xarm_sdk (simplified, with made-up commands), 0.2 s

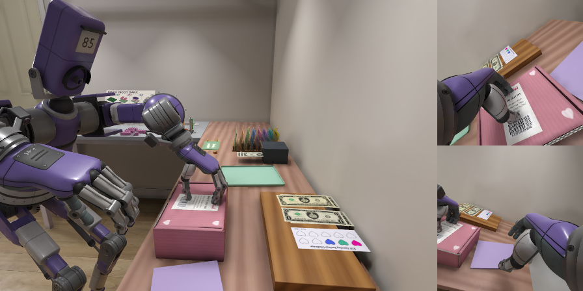R 645 -321 972, 19 32 -93, 96 16 25, 64, tips 15 8 125, 21 86 125, 4 87 126, -13 87 122. L 675 -65 876, -6 -2 -100, -96 -28 6, 49, tips 15 -14 124, 21 -79 125, 4 -79 125, -12 -80 122. Base. Camera 909 -542 1170, -35 89 -29, 93 37 0
right.set_servo_cartesian([644.5, -320.5, 971.9, 165.1, -15.8, 103.4])
right.set_gripper_position(564)
right.move_thumb(14.9, 7.9, 124.8)
right.move_index(21.3, 86.3, 125.2)
right.move_middle(3.9, 86.9, 125.8)
right.move_ring(-12.8, 87.0, 121.6)
left.set_servo_cartesian([674.6, -65.2, 875.7, 176.6, 0.1, -73.5])
left.set_gripper_position(435)
left.move_thumb(14.9, -14.5, 124.3)
left.move_index(21.4, -78.6, 125.1)
left.move_middle(4.3, -78.7, 125.2)
left.move_ring(-12.2, -79.9, 121.9)
base.move(0.0, 0.0, 0.0)

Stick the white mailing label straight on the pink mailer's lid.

right.set_servo_cartesian([645.2, -320.8, 971.2, 165.1, -15.9, 103.4])
right.set_gripper_position(562)
right.move_thumb(14.9, 7.5, 124.8)
right.move_index(21.3, 86.9, 125.3)
right.move_middle(3.7, 87.5, 125.4)
right.move_ring(-12.8, 87.2, 121.6)
left.set_servo_cartesian([674.6, -65.2, 870.9, 176.3, 0.2, -73.5])
left.set_gripper_position(441)
left.move_thumb(15.0, -14.7, 124.3)
left.move_index(20.4, -79.6, 125.1)
left.move_middle(4.3, -79.2, 124.7)
left.move_ring(-12.2, -80.0, 122.0)
base.move(0.0, -0.1, 0.0)
